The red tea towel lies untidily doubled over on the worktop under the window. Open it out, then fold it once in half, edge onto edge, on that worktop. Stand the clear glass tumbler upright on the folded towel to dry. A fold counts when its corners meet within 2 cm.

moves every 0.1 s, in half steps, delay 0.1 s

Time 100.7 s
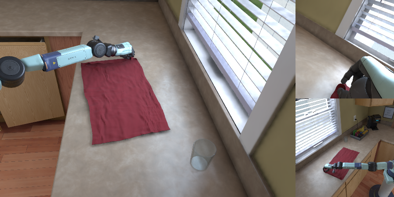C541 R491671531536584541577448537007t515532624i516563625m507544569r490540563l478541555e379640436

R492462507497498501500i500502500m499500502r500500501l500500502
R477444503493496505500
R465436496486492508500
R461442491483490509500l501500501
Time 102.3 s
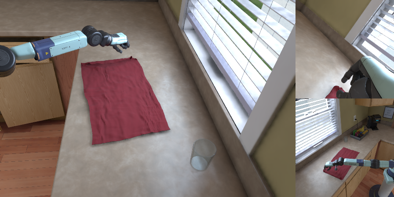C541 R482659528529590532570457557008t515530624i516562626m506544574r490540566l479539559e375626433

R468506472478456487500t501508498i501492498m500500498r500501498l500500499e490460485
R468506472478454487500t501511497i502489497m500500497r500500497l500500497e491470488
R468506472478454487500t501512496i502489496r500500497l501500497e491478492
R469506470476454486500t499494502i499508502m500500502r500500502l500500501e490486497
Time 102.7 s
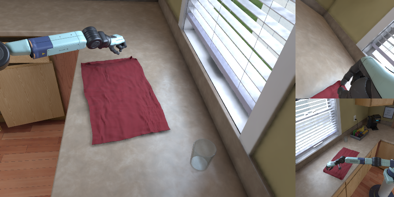C541 R477661523528592528551461576000t516538622i517553623m506544572r490541564l479539558e373619430

R470508469476454486500i498510503m500500502r500500502l500500502e490494501
R470506469478454487500m500500502e490502506
R471506470478454487500m500500501r500500501l500500501e492508509
R470506471478454487500e496506507
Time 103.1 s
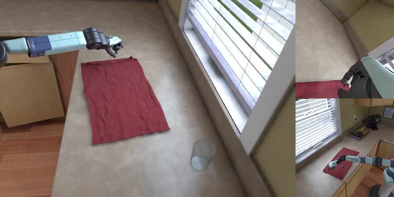C541 R472662518529593523528469591004t515533624i516560625m506544573r490540565l478539559e371617430

R469508470478454487500
R468510472478454487500
R470520471478458487500
R473532475480462491500
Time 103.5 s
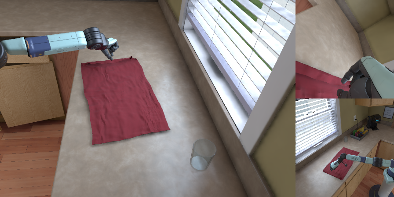C541 R467663514530593519502479598005t515532624i516561626m506544574r490540566l478539559e370617431

R481548482485474494500
R490556490
R496554495
R498544499
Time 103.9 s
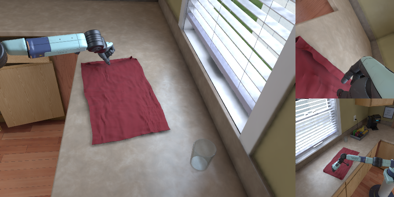C541 R464669510532593516486488598005t515532624i516561626m506544574r490540566l478539559e370617431

R500530500
Rt500497500i500503500
R500508504498500499500t500497500
R499506506496500500500t500494501i499505500
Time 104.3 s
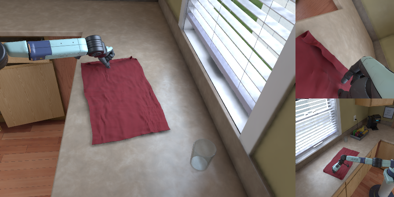C541 R464674510532593516485489598005t515532624i516561626m506544574r490540566l478539559e370619432

R499506509496502500500t501493501
R499506509494502499500t501491501i499505500
R501506510496502500500t502490500i500504500
R501506510496502500500t502490500i500504500
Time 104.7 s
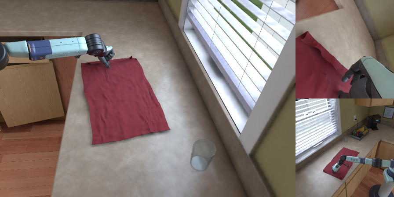C541 R463674511533594514485491598011t514528624i515566626m506544574r490540566l478539559e370620432

R502506508t503489500i500505500
R500506507497502501500t503488501i500505500
R500504507497502501500t503488501i500505500
R500506507497502501500t503487501i500506500
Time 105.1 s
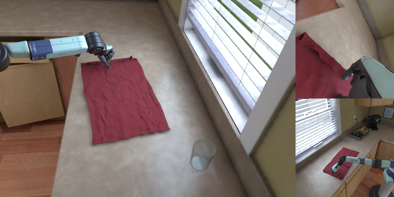C541 R463674513533594512486493599022t514521623i515572626m506544574r490540566l478539559e371621433

R500506507t504488500
R500506507t504487500i500505500
R500506507497502501500i500504500
R500506507t504489500i500505500
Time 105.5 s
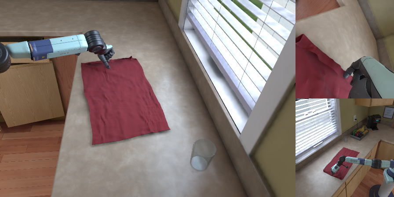C541 R463674514533594510486494599034t514511624i515578626m506544574r490540566l478539559e371623433

R502506508
R500506507t505492500i500505500
R500506507
R500506507500500500500t504493500i500506500
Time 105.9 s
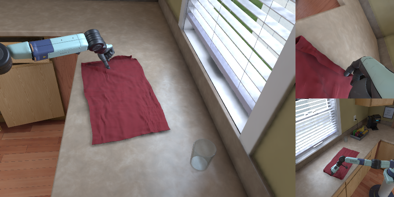C541 R463674515533594509487496599045t515503624i515583626m506544574r490540566l478539559e372624434

R499504509t504495500
R499504509t504494499i500506499
R500504507i500504500
R500504507500502500500t504495500i500505500
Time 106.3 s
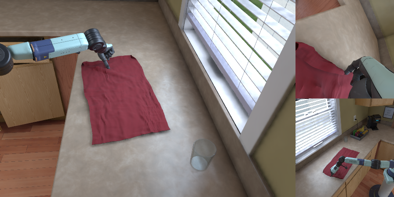C541 R463674517533594508486496599053t515498624i515589626m506544574r490540566l478539559e372625434

R499504509t504497500
R499502509t504496500i500505500
R499502509t503498500
R499502509
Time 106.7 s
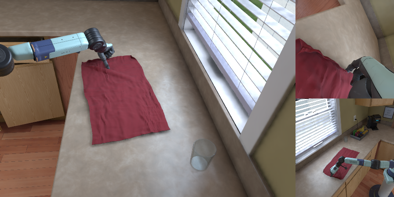C541 R462674518534594507487497599061t516493623i515594626m506544574r490540566l478539559e373626434

Rt501502501
Rt501504501
Rt500505502
Rt499505501i500499500
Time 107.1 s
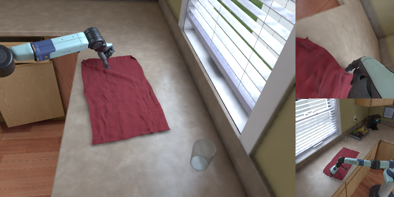C541 R462674519534594507487497599064t517491623i515597625m506544574r490540566l478539559e373627434

Rt499509502i500494501m500500499r500500499l501500499
Rt499514502i500489502m500500497r500500497l501500497
Rt500518502i500485502
Rt501513501i501490501m500500497r500500497
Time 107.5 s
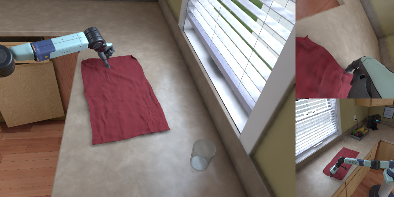C541 R462674519534594507487497599055t514497625i515592626m506544573r490540565l479539558e373627434

Rt502508501i501496500m500500497r500500497l501500498
Rt502504500i500501499m500500497l501501498
Rt503501500i500504499m500500497r500500497l501501498
Rt502500499i499504499m500500497r500500497l500500498
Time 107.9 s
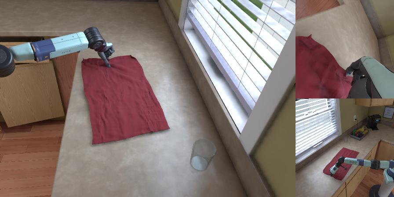C541 R462674519534594507487497599042t513506626i516583627m506544569r490540561l479539555e373627434

Rm500500497r500501498l500500498
Rt503499499i500503499l499501499
Rt502501500i500501500m500500501r500501500l500501501
Rm500500502r500501502l500500502
Ri500499500m500500503
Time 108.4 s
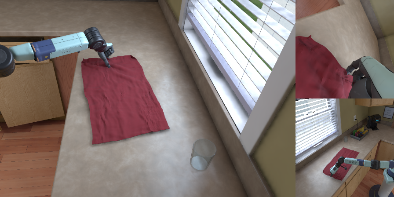C541 R462674519534594507487497599046t513505624i515588626m506544566r490541559l478541553e373627434

Rm500500503r500500503l500499502
R500500500t502501500i500500499m500500503l500499502
R500480500t503500500m500500503r500499502
R498456499499500502500t503502500i500499500r500499502l501500502
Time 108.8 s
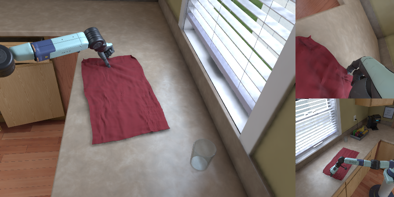C541 R462674519534594507487497599045t513505625i515587626m506544570r490541562l478539556e373627434

R485426498500504504500t501508500i500493500l501500501
R468412495499508509500t501514500i501487500m500500498r499501498l500501499
R457424498499516518500t500502500i500498500m500500503r499500503l500500502
R457448498499524525500t500509500i500490500
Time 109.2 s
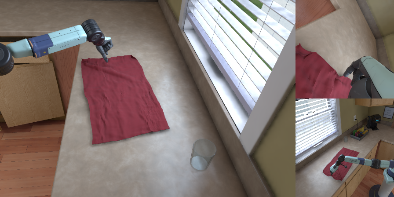C541 R459664519531595507489497599032t515514625i516578625m506544570r490541562l479540557e373624433

R459472499498528531500t499509500i499495500
R459482499498532536500t500509500i500489500r500500501
R461488500498532536500t500503500
R459492499498534536500t500500499i500498500
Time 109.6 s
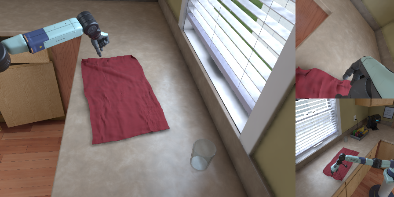C541 R452659518516599502505497600020t515522625i515571626m506544574r490540566l479539559e371621433

R451502497499538530500t501508498i501493498m500500499r500500499l500500499
R441514494500542521500t500504500i500499500m500499500r501500500l501500500
R433524491500544512500t500504500i500494499m500500499
R433528489500544504500t501507499i501491498m500500497r500500497l500500498
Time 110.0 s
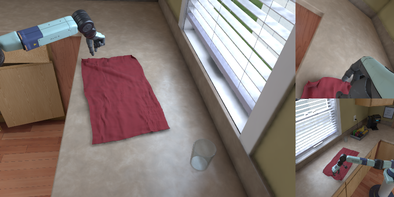C541 R444659518501600500526500597013t515526624i516567625m506543574r490540566l479539559e365619434

R442526489500540500500t500499500i500502500m500500501r499500500l500500501
R453520489498532499500i499505501l500500501
R470514492m500500502r500500502
hold
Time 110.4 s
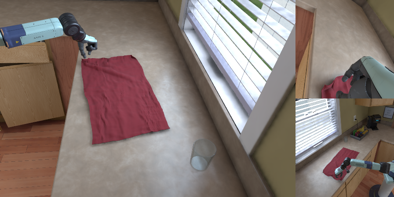C541 R435663516499600500545500589013t515527624i516567625m506543574r490540566l479539560e347615437

R494502499500504500500
hold
hold
hold
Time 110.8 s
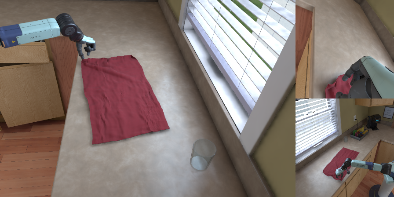C541 R434664516499600500548500588015t515525624i515568625m506543574r490540566l479539560e344615438

hold
R501522505
R502542508
R502556508
R501556505
R500548504
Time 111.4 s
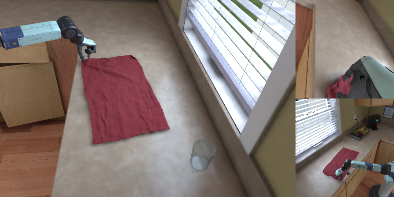C541 R434669517499600500547500588015t515525624i515568625m506543574r490540566l479539560e344616439

R499538502
R500524500
R500514500
R500512500498500499500
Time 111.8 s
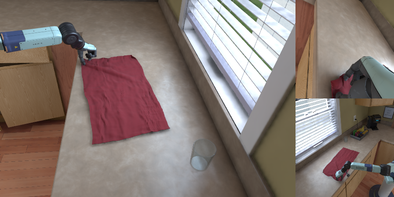C541 R434674517500600500547500588015t515525624i515567625m506543574r490540566l479539560e344618440

hold
Rt500506499i500494499r500500499l500500499
Rt501512497i502489497m500500497r500500497l500500497
Rt501516496i502485496l501500497
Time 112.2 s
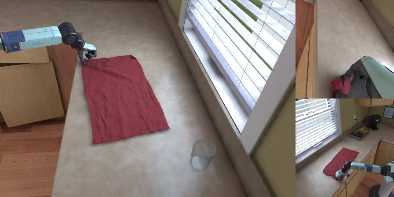C541 R434674517500600500547500588012t515527624i515566625m506543574r490540566l479539559e343618440

Ri502488496m500500497r500500497
Ri501493498m500500497r500500497l501501497
Rt500504499m500500497
Ri500496499m500500497r500500497
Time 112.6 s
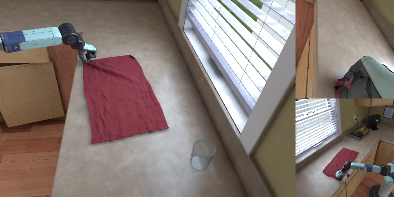C541 R434675517500600500547500588000t516539621i517554622m507544570r490540562l479540556e343619440

Rt501505499i501495499m500500497r500500497l500500498
Rm500500497l500500498
Rt501506499i501494498m500500497r500501497l500500498
Rt501507499i501493498m500500497l500501498
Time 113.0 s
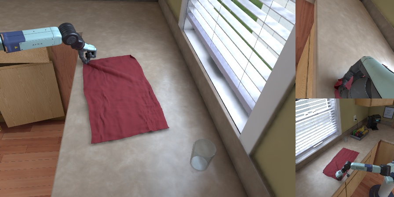C541 R434675517500600500547500588000t516539621i517554622m507544566r490540559l479540553e343619440

hold
Rm500501498r499501499
Rt501508497i501492497l500501499
Ri501491497r499501499
Rr500501499
Rr500502499
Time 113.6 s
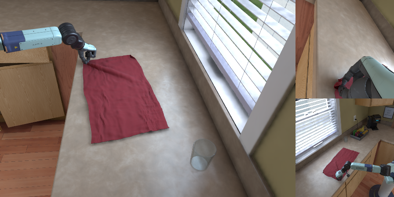C541 R434675517500600500547500588000t516539622i517554623m507545563r490542556l478542551e343619440

hold
Rt501509498
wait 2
R502496497t501510497i502490497
R502482492500498500500i502490496
R506462482500490500500i502489496
R508444470500484500500t501511496
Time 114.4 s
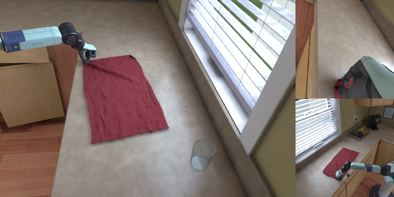C541 R434674517500600500547500588000t516540623i517554624m507545563r490543556l478542551e344618440

R511442465500478500500
R510450467500478500500
R507466476500482500500
hold
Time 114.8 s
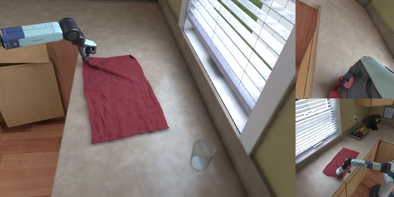C541 R436666512500600500539500592000t516540623i517554624m507545563r490543556l478542551e346613436

hold
hold
hold
hold
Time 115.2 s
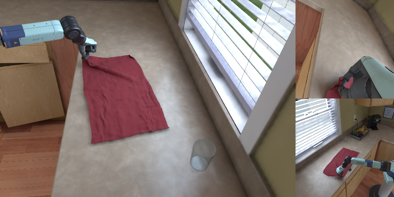C541 R436664510500600500534500594000t516540623i517554624m507545563r490543556l478542551e347611435

hold
R508482479499494502500
R513462457499486502500
R522436430502476501500
R527420414502470501500
R531408402502466501500
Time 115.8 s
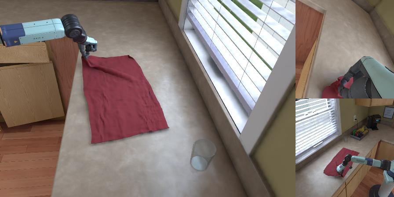C541 R438659505500600500529500596000t516540623i517554624m507545563r490543556l478542551e349608433

R532404396500464500500
R533402395500464500500
R533404395500464500500
R533404395499464502500
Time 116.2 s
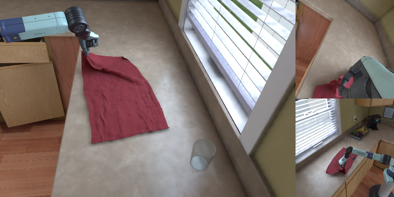C541 R443645490500600500511500599000t516540623i517554624m507545563r490543556l478542551e356600424

R532404394499462502500
R532402394499462502500
R532404394500462500500
R533408392500464500500
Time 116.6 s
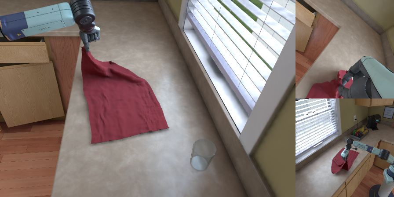C541 R448630474500600500491500600000t516540623i517554624m507545563r490543556l478542551e366596416

R532420389500462500500
R530460384499462502500
R528506380499462502500
R525548381501464503500
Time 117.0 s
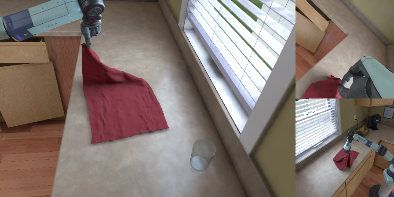C541 R453617457500600500471500596000t516540623i517554624m507545563r490543556l478542551e378595407

R523572384501466503500
R520586386500466500500
R519592388500466500500e520506486
R518594390500466500500e525504477
